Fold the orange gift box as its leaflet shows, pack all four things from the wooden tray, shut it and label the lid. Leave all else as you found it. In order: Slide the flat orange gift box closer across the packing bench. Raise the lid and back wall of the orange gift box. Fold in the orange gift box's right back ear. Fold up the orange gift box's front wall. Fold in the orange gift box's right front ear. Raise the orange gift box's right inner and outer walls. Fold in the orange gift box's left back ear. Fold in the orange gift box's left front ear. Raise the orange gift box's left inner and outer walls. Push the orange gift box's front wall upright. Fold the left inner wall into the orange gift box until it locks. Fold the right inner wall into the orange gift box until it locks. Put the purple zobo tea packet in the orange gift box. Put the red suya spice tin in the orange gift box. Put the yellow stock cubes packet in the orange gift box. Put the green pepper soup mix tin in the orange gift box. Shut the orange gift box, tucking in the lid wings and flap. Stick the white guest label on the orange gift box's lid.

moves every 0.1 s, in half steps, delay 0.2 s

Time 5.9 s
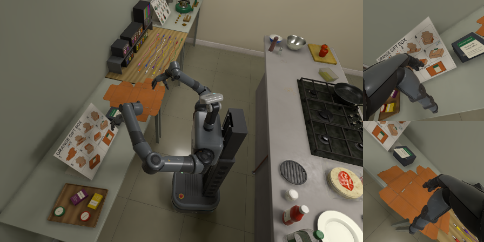C552 R474778552500600500400500503096t517487622i529606624m506607625r482607621e565789556 L420771449500600499600500497096t517513622i529394623m506393625r482393621e476733364

hold
R500494500 L500494500
R500482500e500482500 L500482500e500482500
R500466500e502466499 L500466500e500464500
R502454499e500456500 L502454499e500454500
R502446499e497452503 L502446499e501454502
R500448500e497452503 L500448500e501456502
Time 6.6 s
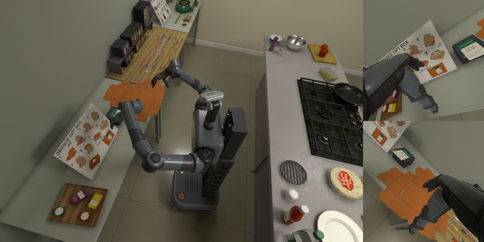C552 R474772553500600500400500503096t517487622i529606624m506607625r482607621e565785557 L420765449500600499600500496096t517513622i529394623m506393625r482393621e477729364

R500458500e500460500 L500458500e500460500
R500462500e500462500 L500462500e500460500
R500462500e502462499 L500464500e500460500
R500464500e502462499 L500464497e499460498
R502472499e507466496 L502470499e497464497
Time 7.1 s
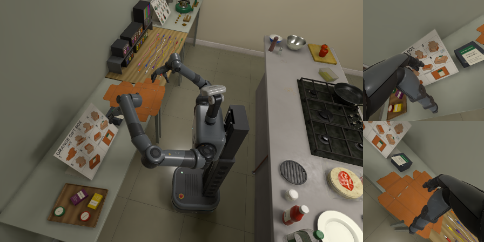C552 R474760553500600500400500502096t517487622i529606624m506607625r482607621e564773557 L420753449500600499600500496096t517513622i529394623m506393625r482393621e477717365

R502484499 L500484500e499478498
R500496500
hold
hold
hold
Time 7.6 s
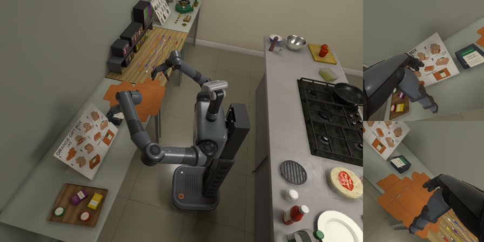C552 R474755552500600500400500503096t517487622i529606624m506607625r482607621e565766556 L420748449500600499600500497096t517513622i529394623m506393625r482393621e476710364

hold
L503500500502500499500
L506504508507500496500
L514508520519498492500
L521512532530496485500
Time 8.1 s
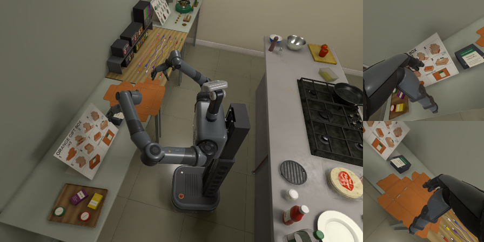C552 R474755553500600500400500503096t517487622i529606624m506607625r482607621e565766556 L420748449501600500600499497096t517513622i529394623m506393625r482393621e476710364

L532514541539494481500e497520487
L543508550548490473500e497526481
L551498557558486464500e496538477
L556486560569482455500e497546471
L556470557574476445500e500550466
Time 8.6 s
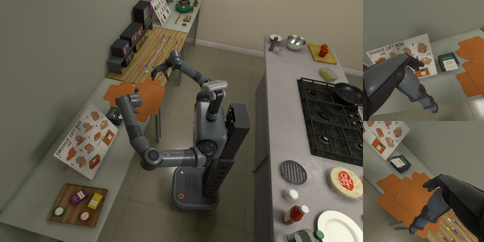C552 R474755553500600500400500503096t517487622i529606623m506607625r482607621e565766556 L430750461518592535598481500096t517513622i529394623m506393625r482393621e475715361

L553450550579472433500e502558465
L545428538585466420500e506562461
L530410519586462409500e510564460
L509398495587460395500e512570458
L483392467588460384500e521570456
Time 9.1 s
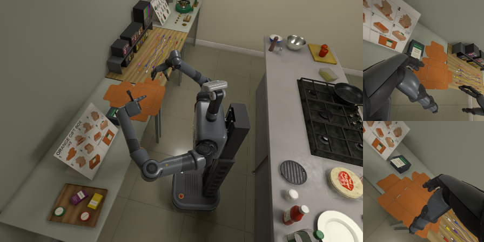C552 R474755553500600500400500502096t517487622i529606623m506607625r482607621e565766556 L444735477537525589570429490096t517513622i529394623m506393625r482393621e475729353

L457398440587460374500e526570457
L435410411586464367500e533572456
L420430387589468364500e541572455
L411452371591472366500e545566457
L414476361589476370500
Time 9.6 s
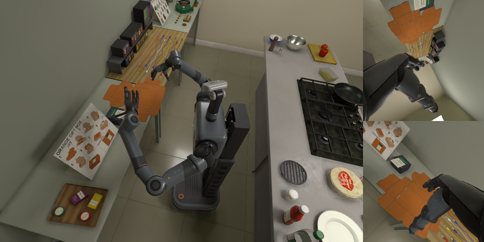C552 R474755553500600500400500502096t517487622i529606623m506607625r482607621e565766556 L432705462473440575485426435096t517513622i529394623m506393625r482393621e482747341

L423504356587480374500
L435534358585480378500
L451560371579482383500e556540463
L471582385575482387500e555538469
L491600403567482391500e555532472
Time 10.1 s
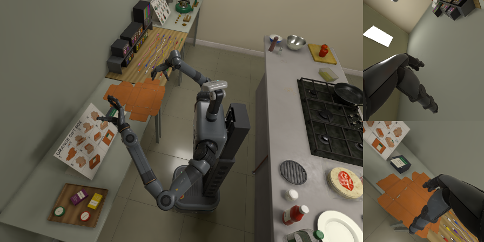C552 R474755552500600500400500502096t517487622i529606624m506607625r482607621e565766556 L409707423404484523473532409096t517513622i529394623m506393625r482393621e495760329

L511610417558478396500
L526614428546474403500
L538610436533472415500e549498471
L547602442520472425500e545494475
L551590449510474434500
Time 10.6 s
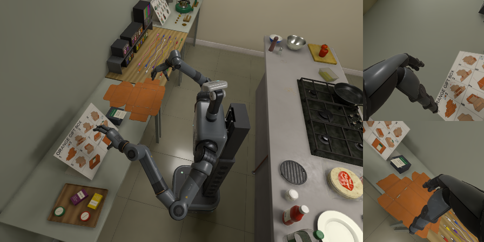C552 R474755552500600500400500502096t517487622i529606624m506607625r482607621e565766556 L410738399425564517545568442096t517513622i529394623m506393625r482393621e510766320

L555580453503474442500
L554568459500476450500
L551556465498480457500
L545544470496484464500
L540534476494486471500
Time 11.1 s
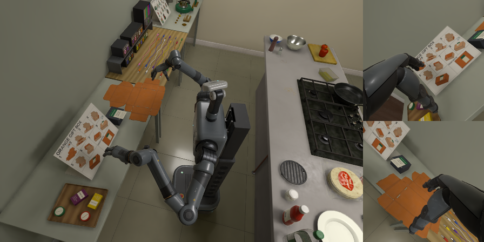C552 R474755553500600500400500503096t517487622i529606624m506607625r482607621e565766556 L427763385470595509588532464096t517513622i529394623m506393625r482393621e522761313

L533526483495488478500
L522516489497492484500
L510508494
hold
hold
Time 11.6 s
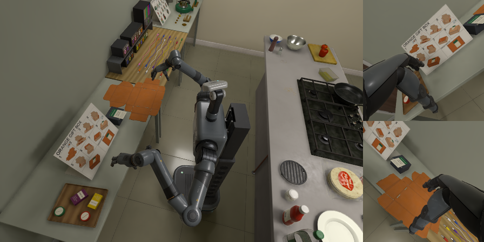C552 R474755553500600500400500503096t517487622i529606624m506607625r482607621e565766556 L436769380486599504595514472096t517513622i529394623m506393625r482393621e525759311

R485506473500496503500
R468512446500494503500
R453518422500490506500 L499500498
R442522407501488507500
R436524397499488508500
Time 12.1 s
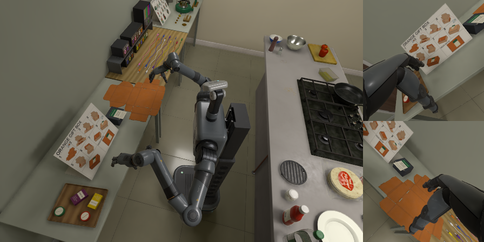C552 R469757545498600500400498499096t517487622i529606623m506607625r482607621e564766557 L436769380486599504595514471096t517513622i529394623m506393625r482393621e525758311

R436524394498488507500
R436526394498486510500
R436526394498486510500
R438524395498486510500e444430511
R440522401498486510500e439426505
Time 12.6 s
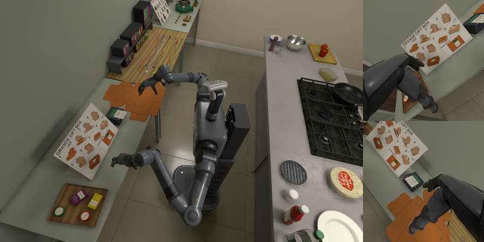C552 R452764517492600499401492487096t517487622i529606623m506607625r482607621e554757560 L436769380486599504595514472096t517513622i529394623m506393625r482393621e525758311

R449520418498490507500e435448497
R460514437497492505500e441484492
R476508463e464504494 Le501504502
hold
hold
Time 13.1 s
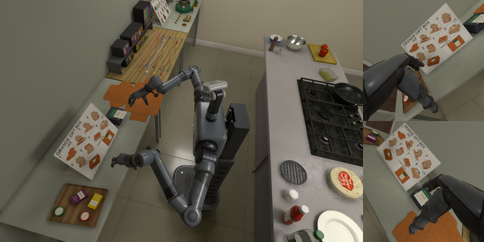C552 R438769494487599497403487477096t517487622i529606623m506607625r482607621e535743561 L435769380486599504595514472096t517513622i529394623m506393625r482393621e525759311

hold
hold
hold
B500500499
B500500495
B500500488
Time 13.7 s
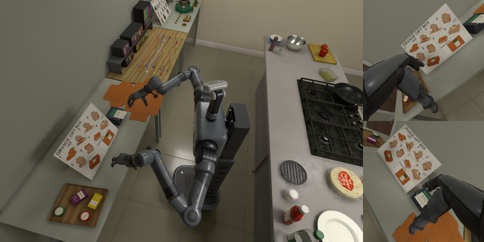C552 R438769494487599497404486478096t517487622i529606623m506607625r482607621e535743561 L435769380486599504595514471096t517513622i529394623m506393625r482393621e525759311

B500500480
B500500474
L500500503 B500500468
R501500502 B500500462
B500500457
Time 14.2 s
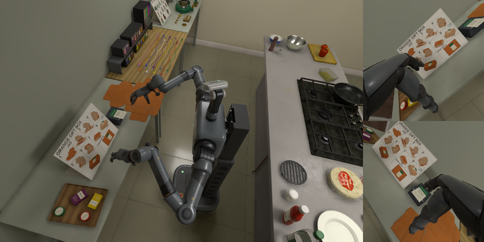C552 R443769504487599498402486485096t517487622i529606623m506607625r482607621e545743563 L432769390487599505592514464096t517513622i529394623m506393625r482393621e516759315

R501500502 B500500452
L501498502 B500500446
B500500441
L500500503 B500500437
R501500502 B500500433
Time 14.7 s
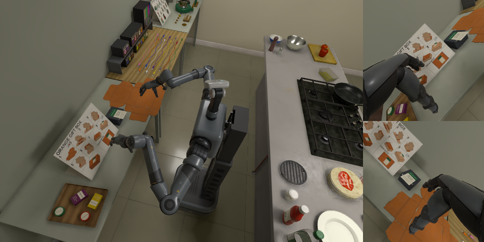C552 R459769526486599500401486504096t517487622i529606623m506607625r482607621e570743565 L426769417488599508584514448096t517513622i529394623m506393625r482393621e494759327

B500500428
B500500425
B500500422
B500500419
R503498500 B500500417
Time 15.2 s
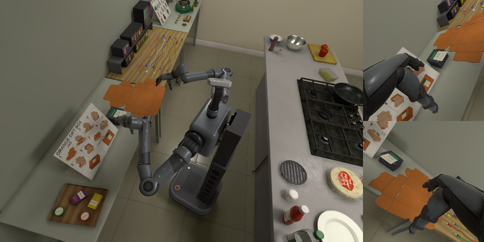C552 R484769550487599503405486527096t517487622i529606623m506607625r482607621e598743561 L426769451490599510569514429096t517513622i529394623m506393625r482393621e473759344

B500500416
B500500415
B500500414
R500500500 B500500414
B500500415
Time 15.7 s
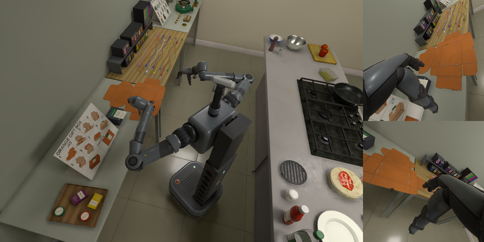C552 R529769571489599508420486558096t517487622i529606623m506607625r482607621e643743540 L441769498494599513540514410096t517513622i529394623m506393625r482393621e447759385

B500500415
B500500417
B500500419
B500500422
B500500426
